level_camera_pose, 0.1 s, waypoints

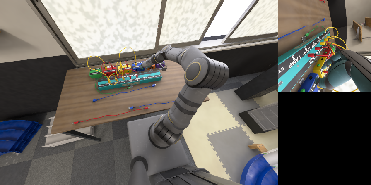R 41 501 536, -13 87 48, -97 -2 -23, 15, tips 12 20 105, 13 59 105, 6 36 62. Base. Camera 625, 0 85 53, 100 0 0
R510625384487587548403498477015t500500500i500500500m500500500 B500500500

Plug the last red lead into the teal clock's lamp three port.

R517622364483588544406498467014t500499499 B500499500
